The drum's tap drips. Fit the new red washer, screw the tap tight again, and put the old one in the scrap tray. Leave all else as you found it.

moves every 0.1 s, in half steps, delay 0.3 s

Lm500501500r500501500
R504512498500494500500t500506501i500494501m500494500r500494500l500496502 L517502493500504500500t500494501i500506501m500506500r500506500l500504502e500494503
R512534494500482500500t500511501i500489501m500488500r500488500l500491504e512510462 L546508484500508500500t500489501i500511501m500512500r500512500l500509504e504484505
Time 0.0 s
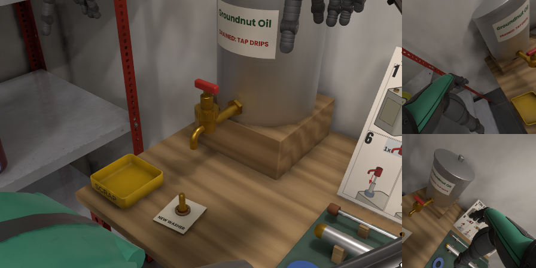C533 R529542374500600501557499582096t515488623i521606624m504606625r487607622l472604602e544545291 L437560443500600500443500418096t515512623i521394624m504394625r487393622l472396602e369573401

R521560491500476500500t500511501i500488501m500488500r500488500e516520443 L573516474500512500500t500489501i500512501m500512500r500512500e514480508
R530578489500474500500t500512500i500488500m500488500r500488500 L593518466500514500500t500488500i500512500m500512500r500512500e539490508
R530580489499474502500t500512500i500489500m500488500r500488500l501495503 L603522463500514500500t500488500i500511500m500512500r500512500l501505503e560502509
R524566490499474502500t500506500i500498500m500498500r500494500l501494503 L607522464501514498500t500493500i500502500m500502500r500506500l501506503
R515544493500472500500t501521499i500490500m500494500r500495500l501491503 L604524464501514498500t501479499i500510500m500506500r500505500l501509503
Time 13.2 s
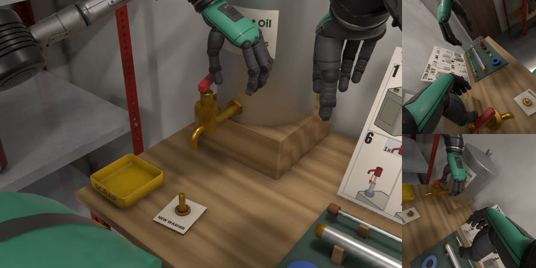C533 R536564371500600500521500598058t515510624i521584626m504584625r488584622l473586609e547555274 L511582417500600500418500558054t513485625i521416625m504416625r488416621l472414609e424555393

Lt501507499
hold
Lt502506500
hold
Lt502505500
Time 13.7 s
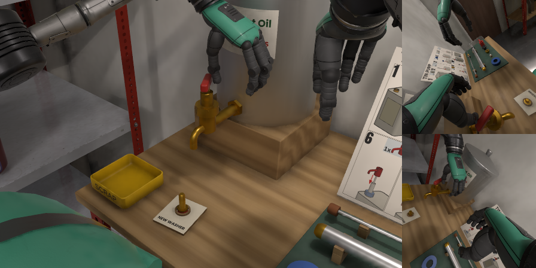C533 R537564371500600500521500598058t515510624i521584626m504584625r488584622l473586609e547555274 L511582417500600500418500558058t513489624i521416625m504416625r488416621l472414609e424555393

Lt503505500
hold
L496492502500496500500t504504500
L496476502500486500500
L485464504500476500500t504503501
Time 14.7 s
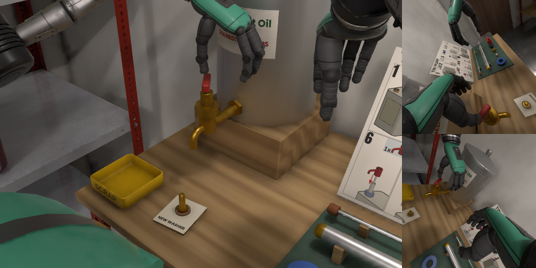C533 R536564371500600500521500598058t515510624i521584626m504584625r488584622l473586609e547555274 L504576419500600500409500541063t517494625i521416625m504416625r488416621l472414609e413559399

L496556499
L500574500
L499576502t500495500i500505500m500504500r500504500l500504500
L499560502t500494500r500505500l500505500
L500536500i500505500m500505500r500505500
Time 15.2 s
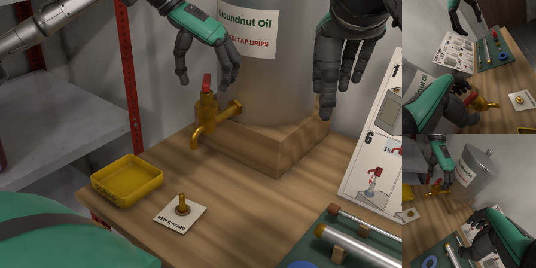C533 R537564371500600500521500598058t515510624i521584626m504584625r488584622l473586609e547555274 L498584420500600500405500532059t515490624i521416625m504416625r488416621l472414609e404565402

L501516498t500496500i500505500m500504500r500505500l500504500
Lt500496500i500505500m500504500r500505500l500505500
Li500505500m500504500r500505500
Lt500497500i500499500m500504500r500505500l500505500
Lt500497500m500499500r500505500l500505500
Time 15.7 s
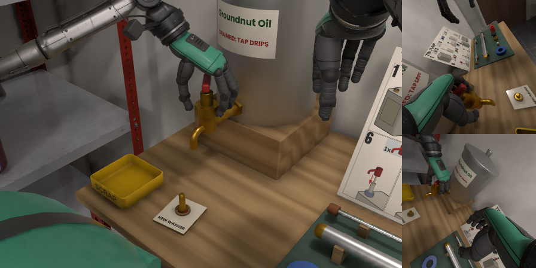C533 R536564371500600500521500598058t515510624i521584626m504584625r488584622l473586609e547555274 L498596420500600500405500532045t515483624i521423625m504422625r488424622l472421609e402572401

Lt499497500m500499500r500505500l500505500
Lt499497500r500505500l500505500
L498498499500492500500t500496500r500505500l500505500
L500498500500460500500r500505500l500505500
L502500501500426500500t500501500r500502500l500502500
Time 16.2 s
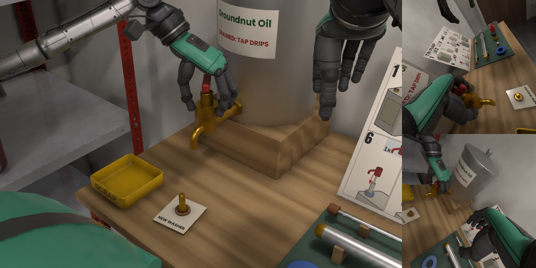C533 R536564372500600500521500598058t515510624i521584626m504584625r488584622l473586609e547555274 L498596420500600500405500532041t515479624i521422625m504423625r488431622l472429609e402572401

L501498498500408500500t501490498i499506499m500503499r500493500l500494500e465502507
L502498497500404500500t502478494i499512498m500506499
L503498500500404500500t503470490i499517497m500508498
L503498500498404499500i499517497
L503498502500404500500t504471490i499518496m501508498r500501500l500501500
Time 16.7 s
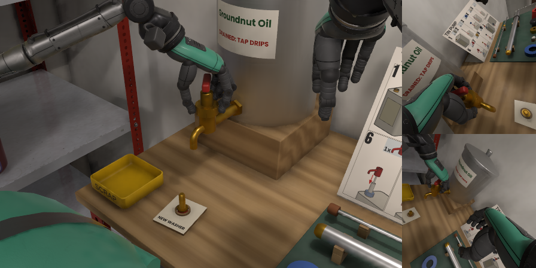C533 R536564371500600500521500598058t515510624i521584626m504584625r488584622l473586609e547556274 L498596420499600500405499470037t514476624i521423625m504424625r488430622l472428609e395573402

L505494503500410500500
L502480504502442501500
L502464504i499517497m500507499
L500444503
L500436503
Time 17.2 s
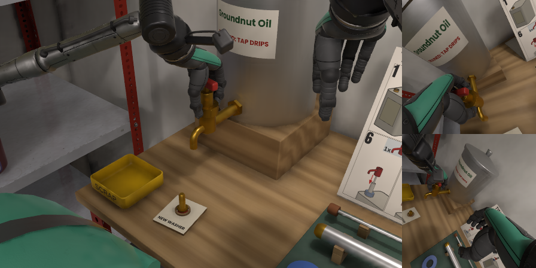C533 R537564371500600500521500598058t515510624i521584626m504584625r488584622l473586609e547556274 L499595419500600500452500412036t514475624i521424625m504426625r488429622l472427609e405572400

L500464503500500500500t503476491i500511497m500507498r500504500l500503500e507476505
Li500513496m500506499r500505500l500505500
L502496504i500509498r500505500l501505500
Lt504480491i500509498m500505499r500504500l501504500
Lt503484494i500506499m500503500r500502500l500502500
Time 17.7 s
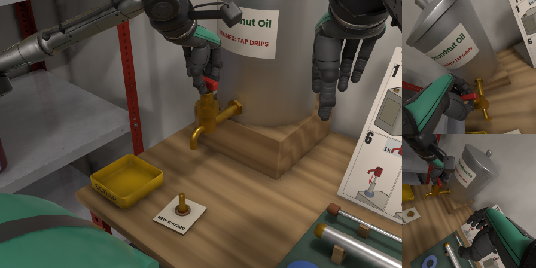C533 R536564371500600500521500598058t515510624i521584626m504584625r488584622l473586609e547556274 L498586420500600501454501411010t515461621i521438623m504434623r488432622l472430609e406567401

L502502501t501494498i500502499m500501499r500499500l499499500
L503506502t500500499i500499500m500499500r500497500l499497500
Lt500501500i500498500m500498500r500496500l500496500
L502506501499502502500t500501500i500497500m500497500r500496500l500496500
L502508501499512502500t500501500i500496500m500497500r500496500l500496500
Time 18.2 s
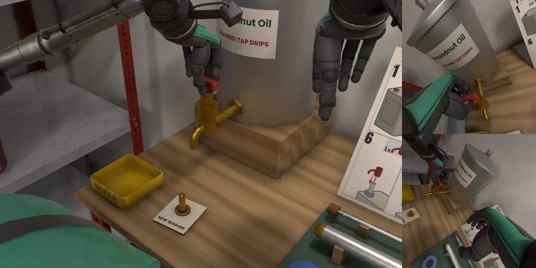C533 R536564371500600500521500598058t515510624i521584626m504584625r488584622l473586609e547556274 L498585420501600501454501411010t514462622i521439623m504435624r488435622l472433609e406567401

L500510500499524502500t501508501i500491501m500494500r500494500l500493500
L500510500499530502500t501520502i500484502m500488501r500490500l501490500
L501510498499532502500t502530502i500482502m500485501r500487500l501488500
L501508498497530500500t501526501i500488501m500490501
L501504498500530500500t500510501r500495500l500495500
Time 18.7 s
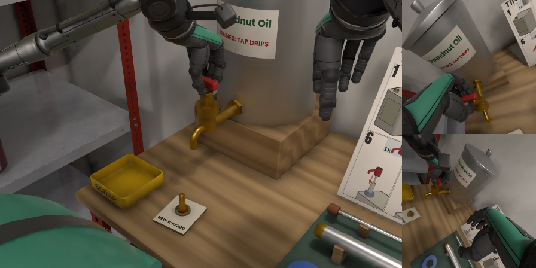C533 R536564371500600500521500598058t515510624i521584626m504584625r488584622l473586609e548556274 L499586420500600501442501418028t514471622i521429624m504427624r488426622l472423610e404568401

L501502498500530500500t500500501
L501502498500528500500t500496500
L500502500498516499500t500497500
L500502500498506499500
hold
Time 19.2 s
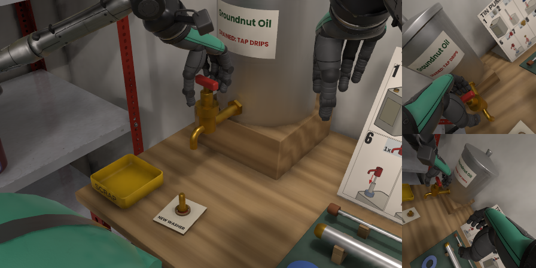C533 R536564371500600500521500598058t515510624i521584626m504584625r488584622l473586609e547556274 L499588420500600500422500437059t515491624i521417625m504417625r488416622l472414610e401570402

hold
L498514499m500499500
L498530499t500497500i500503500m500503500r500503500l500502500
L498534499t500495500i500506500m500505500r500505500l500504500
L500526500t500495500r500505500
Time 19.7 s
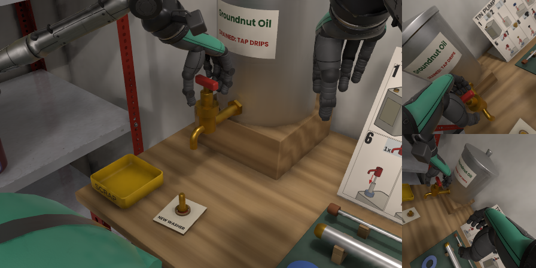C533 R536564371500600500521500598058t515510624i521584626m504584625r488584622l473586609e547556274 L499589420500600500421500439058t515490624i521417625m504417625r488416622l472414610e400571402

L500516500t500495500i500505500m500505500r500505500l500503500
Lt500496500i500505500m500505500r500505500l500503500
Lt500496500m500505500r500505500l500503500
Lt500496500i500504500m500505500r500505500l500503500
Lt500496500i500499500m500505500r500505500l500503500
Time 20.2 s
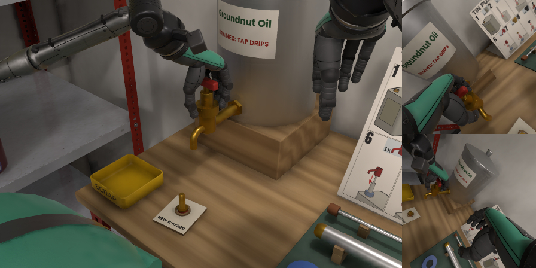C533 R536564372500600500521500598058t515510624i521584626m504584625r488584622l473586609e547556274 L499595419500600500421500439044t515483624i521424625m504424625r488423622l472419610e399574401

Lt499500500m500499500r500505500l500503500
Lt500490498i500505499m500502499l500507500
Lt502478495i500512498m500506498
L498500499t503469490i499517496m500510497
Lt502474493i499514497m500509498
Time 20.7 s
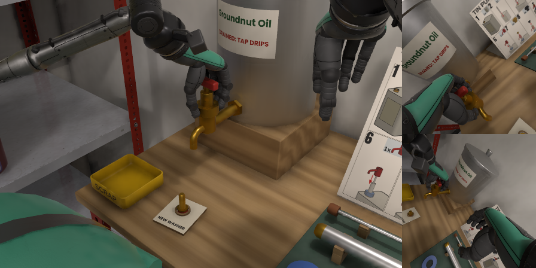C533 R536564372500600500521500598058t515510624i521584626m504584625r488584622l473586609e547556274 L499595419500600500421500439040t515481624i521426625m504426625r488431622l472425610e399573401

L500498500500496500500t501480495i499512498r500502500l500502500
L502498501500472500500
L502498501500446500500e528490495
L500498500502432501500m501508498
L500498500502430501500t501477494i500514497m501509498
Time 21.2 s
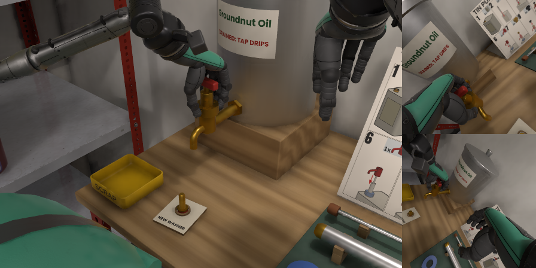C533 R536564371500600500521500598058t515510624i521584626m504584625r488584622l473586609e547556274 L499595419500600500426500433036t516478624i521427625m503427625r488433622l472430610e400574401

L500498500500432500500t501474492i500516496m501510497
L500498500499436502500t502471491i500517496m501511497
L500494500499460502500i499517496
L500488500
L497484500500498500500t502475493i499515497
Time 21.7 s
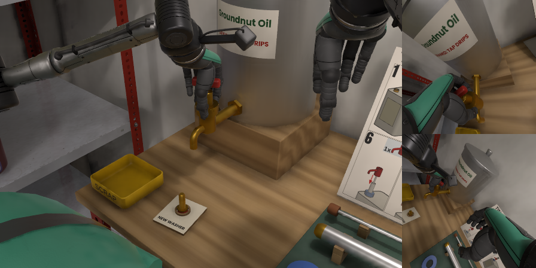C533 R536564372500600500521500598058t515510624i521584626m504584625r488584622l473586609e547555274 L500595420500600500479500402036t515478624i522427625m504427626r488433622l472430610e412572397

L498484499t501481495i499512497m500509497
L501488498
Lt501479494i499513497
Lt502475493i499514497m500510497
Lt502472492i499516496m500511497
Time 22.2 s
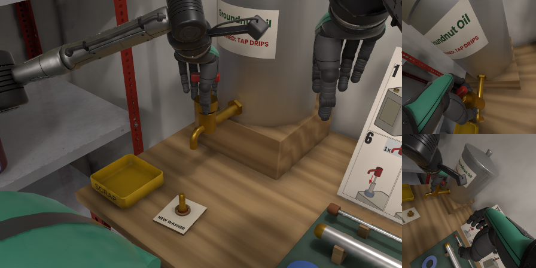C533 R536564372500600500521500598058t515510624i521584626m504584625r488584622l473586609e547555274 L500592420500600500485500401036t515478624i521427625m504427625r488433622l472430610e414570397

Rt500503500i500498500m500497500r500497500l500496500 L497494500t503471491i499517496
Rt500509500i500492500m500492500r500492500l500491500 L498480499
Rt500512500i500488500m500488500r500488500l500487500 L499462502500504500500
Rt500511500i500488500m500488500r500488500l500489500 L492448511500516500500e486472512
Rt501504499i500497499m500498499r500494500l500496500 L481446526500530500500
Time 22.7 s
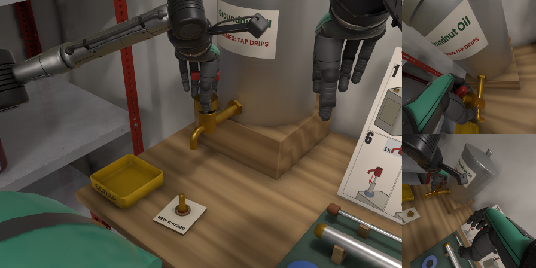C533 R536564372500600500521500598053t515513624i521581626m504581625r488581622l473582609e547556274 L499591420500600500485500401036t515477624i521427625m503427626r488433622l472430610e414569397

Rt502517496i500491498m500495499r500496500l500498500 L469464547501538498500
R495500504t500501500i500497500m500497500l500499500 L459488564501540498500
R481508523i500500501m500499501 L456498572500540500500
R466516544t500509498i500494499m500496499 L455500573500540500500
R449522564t500498501i500501500m500499500 L455500573501538498500
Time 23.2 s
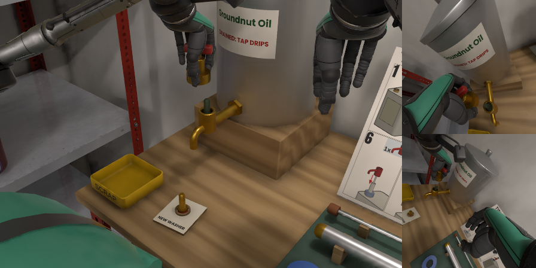C533 R536564372500600500521500598022t516531622i521567625m504569625r488570622l473572609e547555274 L494581429500600500460500408036t515477624i521427625m503427626r488433622l472430610e405566401

R438526579m500499500 L455500569501538498500
R432528584i500504501 L464500558500540500500
R435530584 L472500542500540500500
R435528584 L485498521501538498500
R435528584 L495498507501538498500
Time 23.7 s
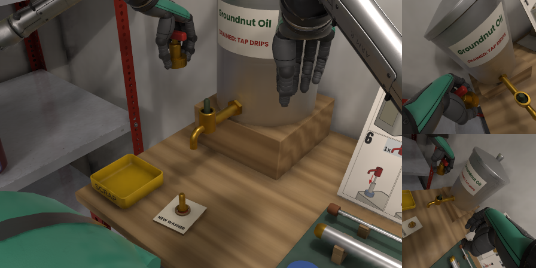C533 R523570389500600499521501598027t515526624i521568625m504568625r488569622l473571609e544557292 L483582448500600500430500429036t515477624i521427625m503427626r488433622l472430610e392566404

R435532581 L501498498500538500500e499494502
R436536579 L500498497500538500500
R444540571 L498498499500538500500
R455538556 L500498500500538500500
R474528533 L501496498501538498500
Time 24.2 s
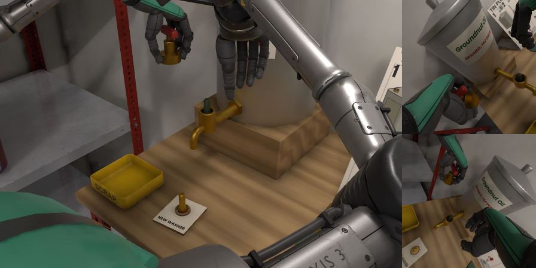C533 R505579411500600499521501598028t515525625i521569626m504568625r488569622l473571609e533558313 L481582450500600500409500458036t515477624i521427625m503427626r488433622l472430610e391565404

R488512516 L501496498501536498500
R495504504 L500496497500536500500
L500498497500536500500
R501500498 L498500499500522500500
L500498500500508500500
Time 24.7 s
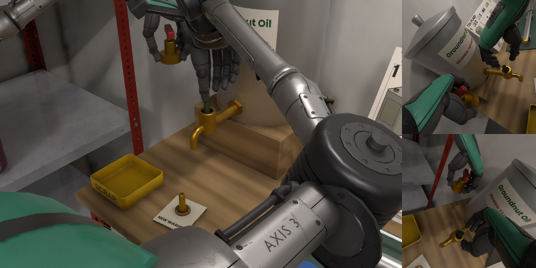C533 R498585420500600500521500598028t515525625i521569626m504568625r488569622l473571609e527559320 L481582450500600500400500492036t515477624i521427625m503427626r488433622l472430610e395564404

hold
hold
Lt502472491m501512496
hold
R500502500
R497512505
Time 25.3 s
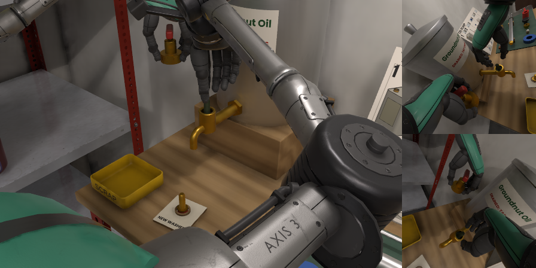C533 R499585420500600500521500598028t515525625i521569626m504568625r488569622l473571609e527559320 L481582450500600500400500502036t515477624i521427625m504427626r488433622l472430610e397563404

R494524508t500504500i500497500m500497500r500497500l500497500
R495528507t500506500i500494500m500495500r500495500l500495500
R496526502r500495500l500495500
R498514499t500505500i500494500m500495500r500494500l500495500
R500504497t500505500i500494500m500495500r500495500l500495500
Rt500505500i500494500m500495500r500494500l500495500
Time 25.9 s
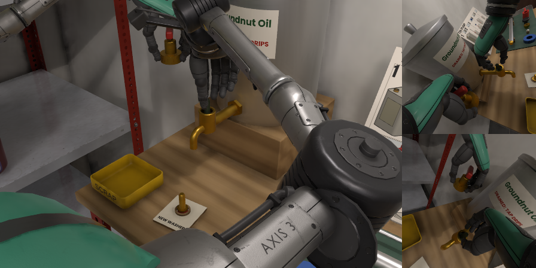C533 R498591421500600500521500598019t515530625i521564626m504564625r488565622l472567609e526562320 L481582450500600500400500502036t515477624i521427625m504427626r488433622l472430610e397563404

Rt500505500i500494500m500495500r500494500l500495500
Rt500505500i500494500m500495500r500494500l500495500
Rt500501500i500498500m500495500r500494500l500495500
R500496500t500502499i500497499m500499500r500494500l500495500
R500478500t500507498i500495498m500499499l500494500
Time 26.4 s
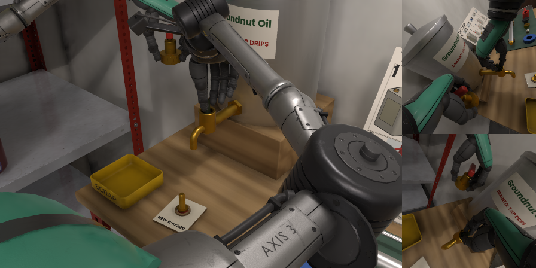C533 R498591421500600500521500598006t515536625i521557626m504557626r488556622l472559609e527562320 L481582450500600500400500502036t515477624i521427625m504427626r488433622l472430610e397563404

R494458498t501512496i499493497
R466454496t501510497i499494498m500498499
R434464492t501510497m500497498r500499500
R408484491
R399508489i500493498
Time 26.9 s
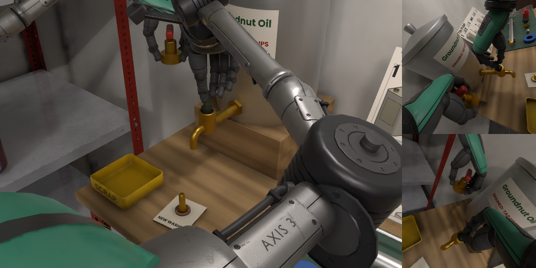C533 R495585421500600500521500598004t515537624i521555626m504557626r488550622l472552609e526559322 L481582450500600500400500502036t515477624i521427625m504427626r488433622l472430610e397563404

R402532489e464518526
R409550489t501510497m501496499
R424568490t501511496i499493497
R439584493
R452594495
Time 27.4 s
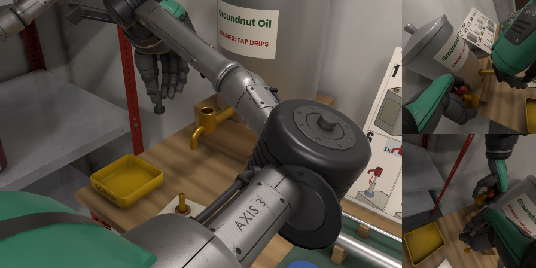C533 R470589419500600500521500598003t515538624i522555626m504556625r488549622l472552609e518560328 L481582450500600500400500502036t515477624i521427625m504427626r488433622l472430610e397562404

R462596495500500500500m500495498
R472584495t502511497
R478564496e486534500
R487534498
R497512498
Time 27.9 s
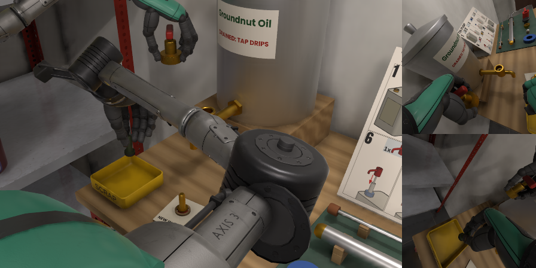C533 R458613417500600500521500598003t515538624i521555626m504556626r488549622l472552609e512570330 L481582450500600500400500502036t515477624i521427625m504427626r488433622l472430610e397562404

hold
hold
hold
hold
hold
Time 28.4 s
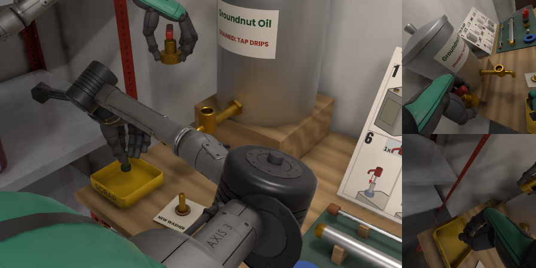C533 R456617417500600500521500598003t515538624i521555626m504556626r488549622l472552609e511573330 L481582450500600500400500502036t515477624i521427625m504427626r488433622l472430610e397562404

R500496500
hold
Rm500494497
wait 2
R500524497
R500548497
R501550498
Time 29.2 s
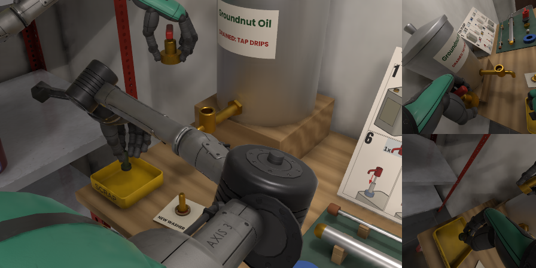C533 R456617417500600500521500598003t515538624i521555626m503556625r488549622l472552609e511573330 L481582450500600500400500502036t515477624i521427625m504427626r488433622l472430610e397562404

R500538500t501508497i499495498m501496498
R498520499t500503499i500498499m500499499
Rt500499500i500501500m500501500r500501500l500501500
Rt500499500m500502500r500502500l500502500
Rt500498500i500502500m500502500r500503500l500503500 Lt503473492i499518495
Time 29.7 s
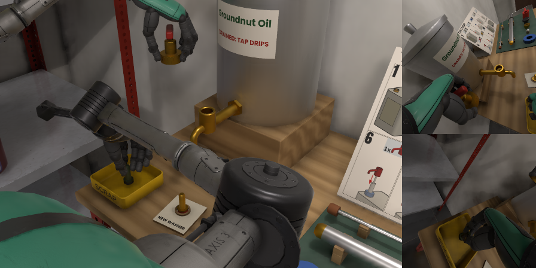C533 R456627417500600500521500598003t515537624i521555625m503556625r488549622l472552609e510577329 L481582450500600500400500502036t515477624i521427625m504427626r488433622l472430610e397562404

Rt500498500i500503500m500503500r500503500l500503500
Rt500495500i500507500m500506500r500507500l500506500
Rt500490500i500511500m500510500r500516500l500516500
Rr500515500
Rm501505500r500509500
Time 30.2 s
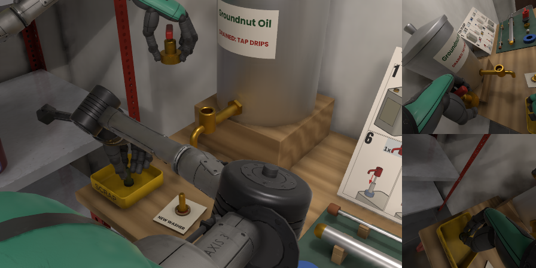C533 R456627417500600500521500598008t515535625i522557626m503558625r488552622l472554609e510577329 L481582450500600500400500502036t515478624i521428625m504427625r488433622l472430610e397562404

Rr500504500l501504500
hold
hold
hold
hold
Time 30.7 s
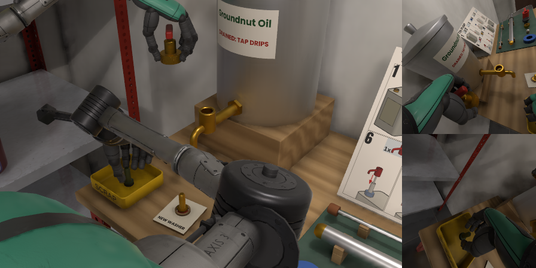C533 R456627417500600500521500598028t515525625i522568626m504568625r487569622l473571609e510577329 L481582450500600500400500502036t515478624i521428625m504427625r488433622l472430610e397562404

hold
R500476500
R505454493
R522454469
R541468443e555500461
R554484428
R559498424
R569504434
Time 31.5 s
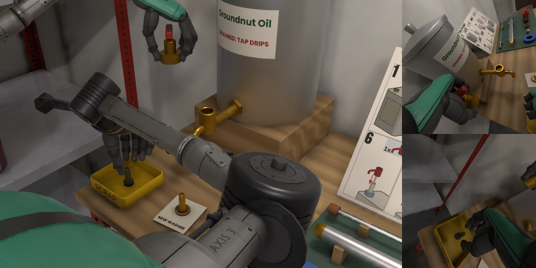C533 R459620413500600501521500598028t515525625i522568626m504568625r487569622l473571609e517574325 L481582451500600500400500502036t515478624i521428625m504427625r488433622l472430610e397562404

R578504450
R573502471
R558500485
R538500495
R518500498
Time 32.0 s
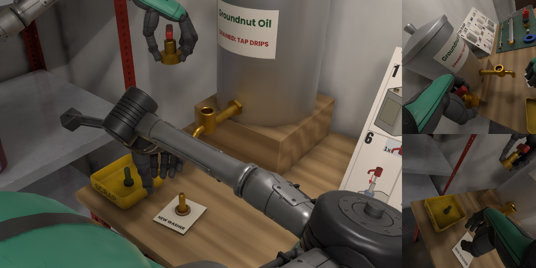C533 R477619397500600501521499598028t515525625i522568626m504568625r487569622l473571609e533574308 L481582450500600500400500502036t515478624i521428625m504427625r488433622l472430610e397562404

R506500499
hold
hold
Lt501473492m501512496
hold
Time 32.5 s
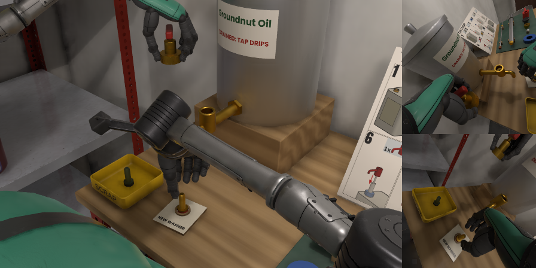C533 R484619396500600500521500598028t515525625i522568626m504568625r487569622l473571609e535573305 L481582450500600500400500502036t515478624i521428625m504427625r488433622l472430610e397562404

hold
R504516501
R506534502t500504500i499497500m500497500r500496500l500498500
R506538502t500507500i499494500m500495500r500494500l500495500
R503528500
R498514499t500505500i500494500m500495500r500494500l500495500
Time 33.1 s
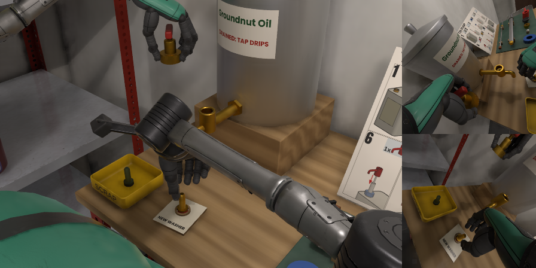C533 R485623396500600500521500598027t515525625i521568626m504568625r487568622l473571609e535574304 L481582450500600500400500502036t514478624i521428625m504427625r488433622l472430610e397562404

R498504499t500505500i500494500m500495500r500494500l500495500
Rt500505500i500494500m500495500r500494500l500495500
Rt500505500i500494500m500495500r500494500l500495500 Lt503472492
Rt500505500i500494500m500495500r500494500l500495500
Rt500500499i500498499m500495500r500494499l500495500
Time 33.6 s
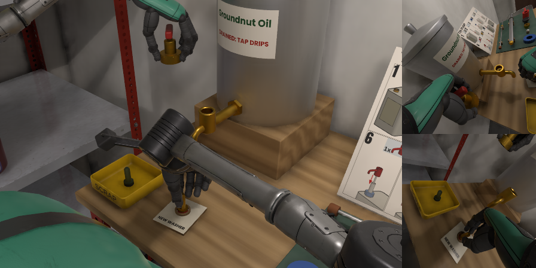C533 R485627396500600500521500598010t515534625i521558626m504560625r487558622l473563609e534576304 L481582450500600500400500502036t514478624i521428625m504427625r488433622l472430610e397562404

R500496500t500500499m500495500l500495500
R500480500t500507498i500495498m500500499r500496500l500493500
R500456500t501512497i500493499m500500499
R500428497t501513497
R497406493m500497498e507468507
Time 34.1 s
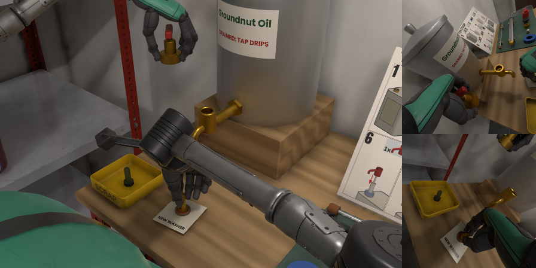C533 R485626396500600500521500598006t515534625i521555625m504554626r487551621l472556609e534576304 L481582450500600500400500502036t514478624i521428625m504427625r488433622l472430610e397562404

R496396492i499493497m500496498
R495396494i499492497m500495498
R499396502t502511497
R505400513t502512496
R518416537i499492497
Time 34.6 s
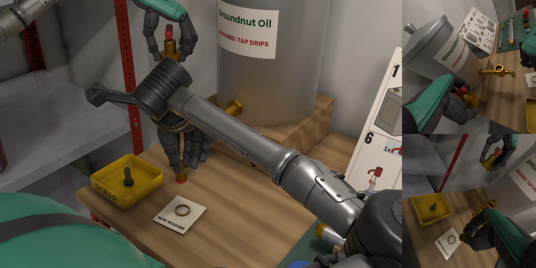C533 R485602395500600501521499598003t515538625i521554626m504557625r487549622l472551609e536566306 L481582450500600500400500502036t514478624i521428625m504427625r488433622l472430610e397563404

R529438563
R539466582
R543490587 Lt504472492
R540504578
R532504562
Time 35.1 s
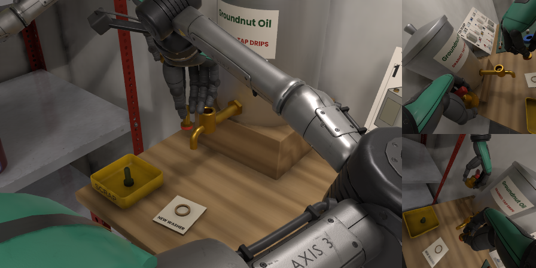C533 R490583407500600500521500598002t515538624i521554626m503556626r487549622l472551609e533557314 L481582450500600500400500502036t514478624i521428625m504427625r488433622l472430610e397563404

R519502538
R509502519
R505502506m501495497
hold
R500500500
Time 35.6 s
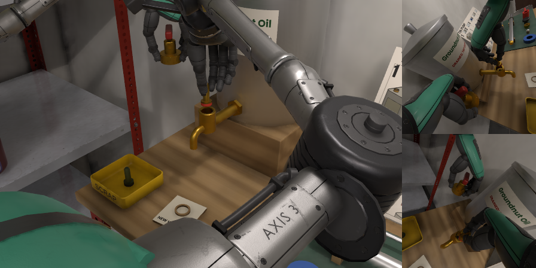C533 R497583421500600499521501598002t515538624i521554626m503556626r487549622l472551609e527555321 L481582450500600500400500502036t516478624i521428625m504427625r488433622l472430610e397563404

hold
hold
hold
R498506496510500503500
R496512495518500506500
R499514494514500505500
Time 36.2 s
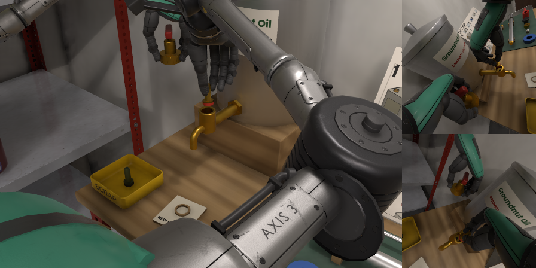C533 R498584421500600500521500598002t515538624i521554626m504556625r487549622l472551609e527555321 L481582450500600500400500502036t516478624i521428625m504427625r488433622l472430610e397563404

R500514497
R498518499
R497520500
R498520499
R501518498
